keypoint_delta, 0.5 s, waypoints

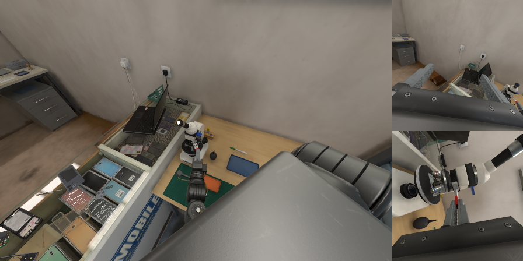R 11 588 379, 5 0 100, 0 -100 0, 5. L -597 197 70, -12 16 98, 99 1 12, 110. Base. Head -33 48. Camera 799, 0 74 67, 100 0 0

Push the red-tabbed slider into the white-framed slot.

R486500538500495500500505500 L500500501
